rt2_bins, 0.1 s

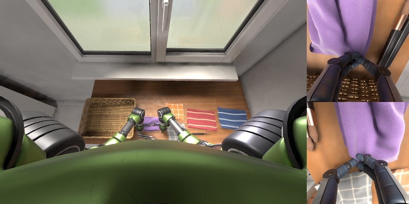R 239 -75 17, 2 0 -100, 100 0 2, 0, tips 0 -10 145, 12 3 147, -12 2 145. L 235 104 18, 2 0 -100, -100 0 -2, 0, tips 0 7 146, 12 -4 147, -12 -2 147. Base. Head 0 69. Camera 86 0 1016, 36 0 -93, 0 -100 0

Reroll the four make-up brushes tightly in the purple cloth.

0 128 128 129 128 128 128 255 128 128 128 128 128 128 128 128 128 128 128 128 128 128 128 255 128 128 128 128 128 128 128 128 128 128 128 128 128 128
